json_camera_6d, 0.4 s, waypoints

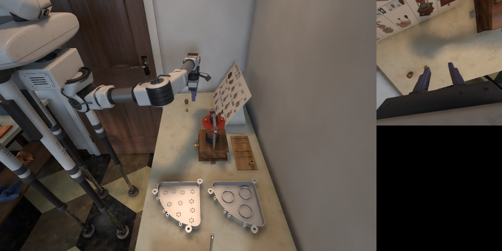R 35 -171 1096, 5 75 66, -14 66 -74, 44. Base. Camera 786, -5 -74 -67
{"arm": {"position": [0.035, -0.171, 1.096], "rotation": [0.988, 0.061, -0.138, -0.144, 0.657, -0.740], "gripper": 0.044}, "base": [0.000, 0.000, 0.000]}

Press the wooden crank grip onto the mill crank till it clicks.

{"arm": {"position": [0.011, -0.192, 1.195], "rotation": [0.957, -0.219, 0.187, 0.285, 0.625, -0.727], "gripper": 0.044}, "base": [0.000, 0.000, 0.000]}
